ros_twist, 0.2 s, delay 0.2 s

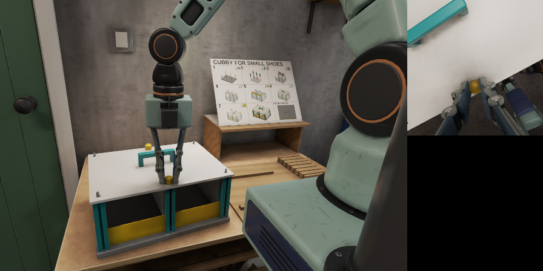R 335 231 178, 0 0 -100, -16 -99 0, 18. Base. Camera -166 328 453, 89 -32 -33, -32 -95 4

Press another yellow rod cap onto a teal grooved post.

twist: {linear: {x: 0.000, y: 0.000, z: 0.000}, angular: {x: 0.00, y: 0.00, z: 0.00}}
gripper: {position: 0.036}
cmd_vel: {linear: {x: 0.000, y: 0.000}, angular: {z: 0.00}}
